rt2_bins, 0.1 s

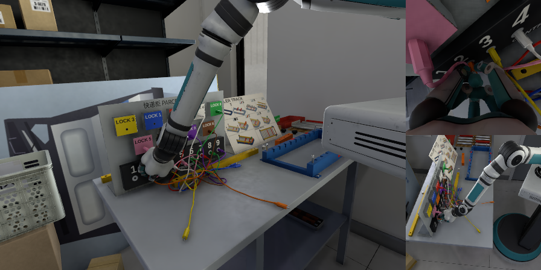R 592 529 63, 68 30 -67, -61 -27 -74, 26, tips 0 17 122, 10 2 146, -15 -21 75, 13 -14 97, -13 -5 149. Base. Camera -131 503 386, 94 -23 -27, -26 -96 -7

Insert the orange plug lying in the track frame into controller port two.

0 125 127 127 128 128 128 199 128 128 128 128 128 128 128 128 128 128 128 128 128 128 128 128 128 128
